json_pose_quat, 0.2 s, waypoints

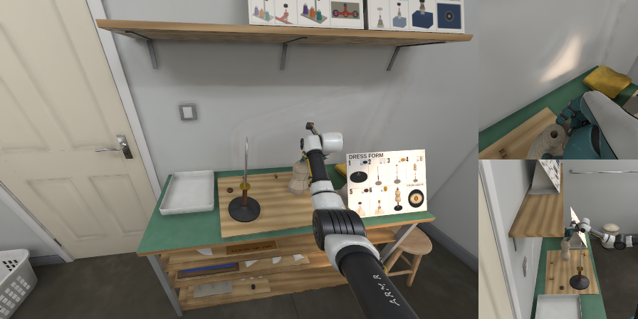R 741 -465 215, 47 27 -84, 49 -87 -1, 29, tips 15 16 124, 15 77 126, 6 43 74, -10 40 66, -21 39 60. Base. Camera 124 -20 612, 85 -15 -51, -17 -99 1
{"arm": {"position": [0.741, -0.465, 0.215], "rotation": [0.076, -0.928, -0.243, -0.272], "gripper": 0.029, "thumb": [0.015, 0.016, 0.124], "index": [0.015, 0.077, 0.126], "middle": [0.006, 0.043, 0.074], "ring": [-0.010, 0.040, 0.066], "little": [-0.021, 0.039, 0.060]}, "base": [0.000, 0.000, 0.000]}

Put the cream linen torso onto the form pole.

{"arm": {"position": [0.741, -0.465, 0.216], "gripper": 0.025, "thumb": [0.015, 0.020, 0.124], "index": [0.015, 0.071, 0.125], "middle": [0.006, 0.043, 0.073], "ring": [-0.010, 0.040, 0.065], "little": [-0.021, 0.039, 0.059]}, "base": [0.000, 0.000, -0.001]}
